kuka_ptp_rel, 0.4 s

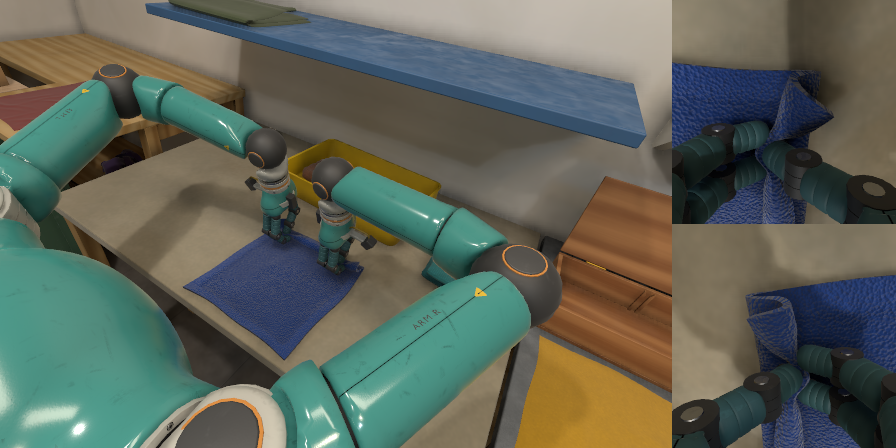R joints 123 57 -79 111 83 -84 -97, 528 -77 825, 26 -1 -97, -97 2 -26, 0, tips 0 2 143, 12 15 145, -12 15 145. L joints 129 57 -88 110 -93 78 83, 529 71 825, 25 -1 -97, 97 0 25, 0, tips 0 -4 142, 12 -17 145, -12 -17 145. Torso joints 315. Base. Camera 55 -318 1342, 68 38 -62, 55 -83 10

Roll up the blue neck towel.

R: PTP_REL {A1 0.49, A2 0.22, A3 0.43, A4 0.66, A5 0.61, A6 -0.60, A7 0.45}
R: GRIP(27.6)
R: SET_thumb({thumb_x 0.0, thumb_y -44.1, thumb_z 15.7})
R: SET_index({index_x 0.0, index_y 28.8, index_z 8.9})
R: SET_middle({middle_x 0.0, middle_y 29.2, middle_z 8.7})
L: PTP_REL {A1 0.49, A2 0.56, A3 0.31, A4 1.37, A5 -0.11, A6 0.35, A7 0.95}
L: GRIP(27.2)
L: SET_thumb({thumb_x 0.0, thumb_y 43.9, thumb_z 15.4})
L: SET_index({index_x 0.0, index_y -26.9, index_z 7.8})
L: SET_middle({middle_x 0.0, middle_y -27.7, middle_z 8.6})
